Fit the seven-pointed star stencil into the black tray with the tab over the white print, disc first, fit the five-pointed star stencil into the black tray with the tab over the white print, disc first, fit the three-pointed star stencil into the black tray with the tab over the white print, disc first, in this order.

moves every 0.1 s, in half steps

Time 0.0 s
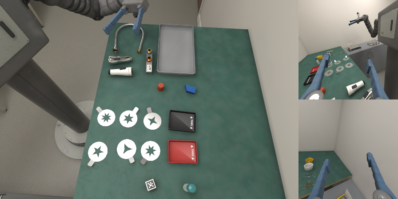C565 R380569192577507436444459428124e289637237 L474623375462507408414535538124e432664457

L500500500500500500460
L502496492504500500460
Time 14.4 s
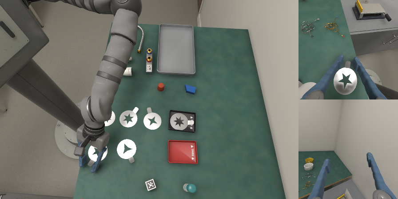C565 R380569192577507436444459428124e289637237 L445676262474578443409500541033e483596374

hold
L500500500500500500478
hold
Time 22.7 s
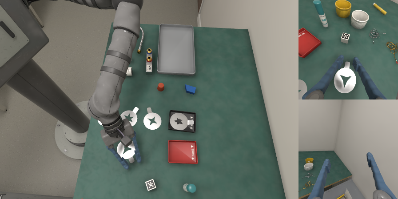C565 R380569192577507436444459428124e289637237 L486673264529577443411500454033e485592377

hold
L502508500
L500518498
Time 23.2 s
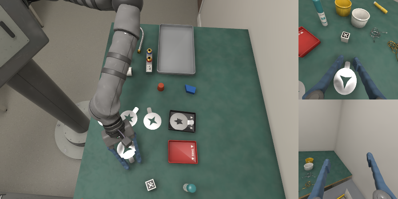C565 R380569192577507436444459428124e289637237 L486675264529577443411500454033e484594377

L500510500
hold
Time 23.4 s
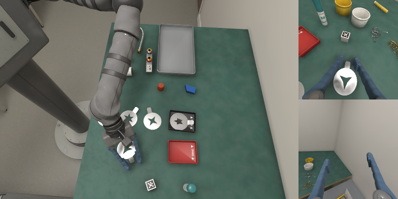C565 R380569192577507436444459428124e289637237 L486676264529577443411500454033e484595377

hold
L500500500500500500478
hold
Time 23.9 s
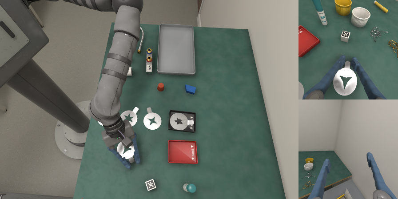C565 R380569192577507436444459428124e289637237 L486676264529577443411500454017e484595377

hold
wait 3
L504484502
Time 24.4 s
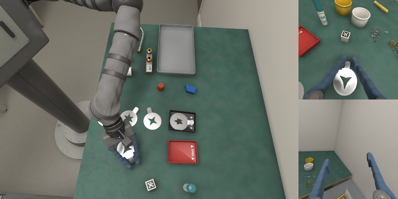C565 R380569192577507436444459428124e289637237 L486676264529577443411500454017e484595377

L510466508500496500500
L533444519500488500500
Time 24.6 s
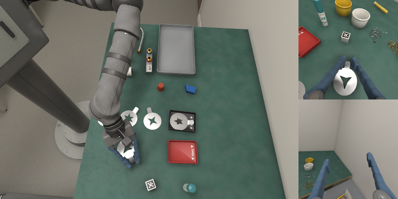C565 R380569192577507436444459428124e289637237 L486674264530577443411500454017e485594377

L555432532500478500500
L584432548500468500500e508446536
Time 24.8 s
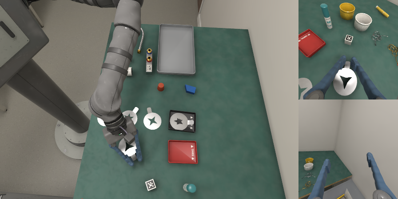C565 R380569192577507436444459428124e289637237 L490669266532577445414500450017e485591379

L605440561500458500500
L619452571500452498500
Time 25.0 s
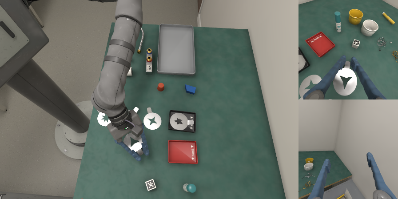C565 R380569192577507436444459428124e289637237 L497664271538577448419500441017e486586383

L628464574500450498500
L632476576500450498500
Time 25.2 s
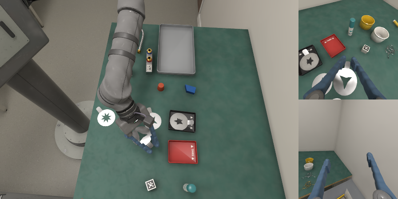C565 R380569192577507436444459428124e289637237 L507661277544576453428500431017e487584386

L634486578500448498500
L634496578500448498500e505496522
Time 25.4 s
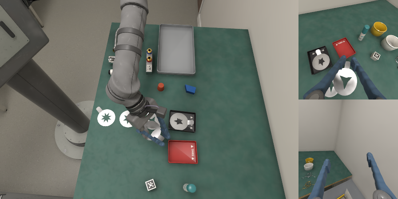C565 R380569192577507436444459428124e289637237 L517659284551576460438500422017e487584389

L632506578500448496500e503500514
L626514576500450496500e502508506
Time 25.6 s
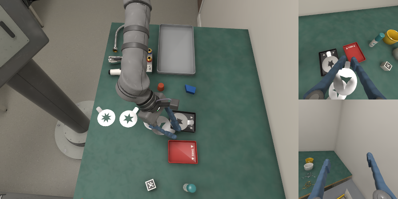C565 R380569192577507436444459428124e289637237 L528659290556576467449500414017e487584391

L617524573500450496500e502518496
L599534562500450498500e499524484
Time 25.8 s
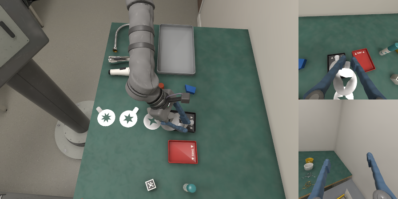C565 R380569192577507436444459428124e289637237 L537661296561576475462500408017e488585391

L578540550498452498500e497528470
L554540534500462498500
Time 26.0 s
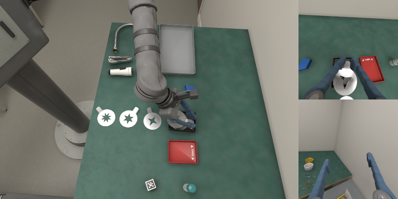C565 R380569192577507436444459428124e289637237 L544664301563575483474500403017e487587389

L531536521500472498500
L516526509500484498500
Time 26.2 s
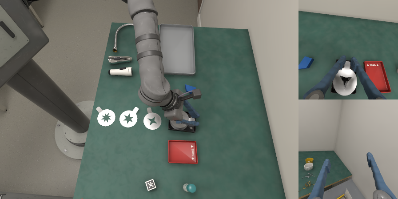C565 R380569192577507436444459428124e289637237 L548667303565575489483500401017e487589387

hold
L502508502
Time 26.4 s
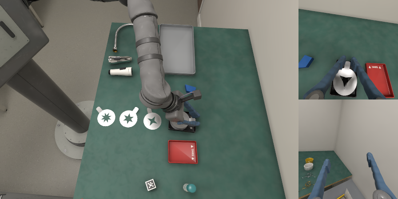C565 R380569192577507436444459428124e289637237 L548669304566575491487500401017e487590385

hold
hold
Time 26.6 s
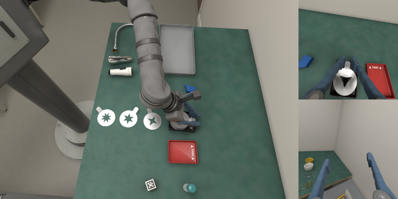C565 R380569192577507436444459428124e289637237 L548669304566575491487500401017e487590385

hold
L500506498
L500514498
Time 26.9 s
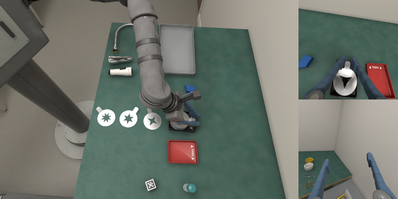C565 R380569192577507436444459428124e289637237 L548669304566575491487500401017e487590385

L498522498
L498524500
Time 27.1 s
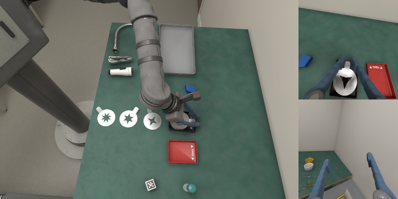C565 R380569192577507436444459428124e289637237 L548671304566575491487500401017e487591385

L498522500
L498516500500500500511
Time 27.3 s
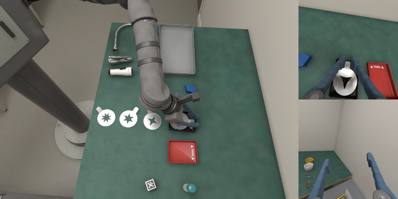C565 R380569192577507436444459428124e289637237 L548673304566575491487500401017e487592385

L498510500
hold
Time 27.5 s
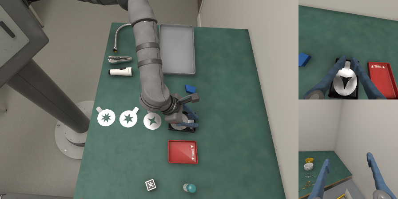C565 R380569192577507436444459428124e289637237 L548674304566575491487500401018e487593384

L500502500
hold
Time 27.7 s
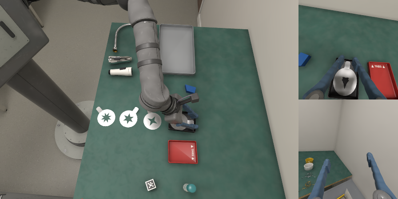C565 R380569192577507436444459428124e289637237 L548674304566575491487500401028e487593384

hold
hold
L498484500
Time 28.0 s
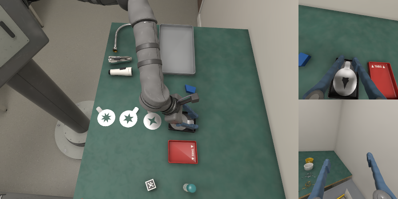C565 R380569192577507436444459428124e289637237 L548674304566575491487500401028e487593384

L496464504500500500540
L485436513500500500540
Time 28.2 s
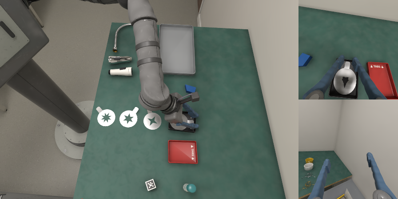C565 R380569192577507436444459428124e289637237 L547671304566575491487500401028e487592385

L471420521500500500540
L452412536500500500540
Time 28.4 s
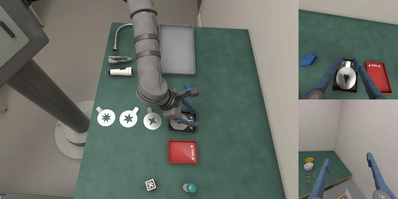C565 R380569192577507436444459428124e289637237 L545664306566575491487500401049e487588387

L438414547500500500540
L434426551500500500537
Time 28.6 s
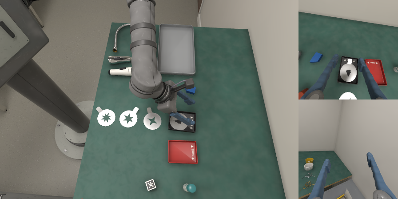C565 R380569192577507436444459428124e289637237 L540657309566574491486500401072e487582392

L440438547
L452454536
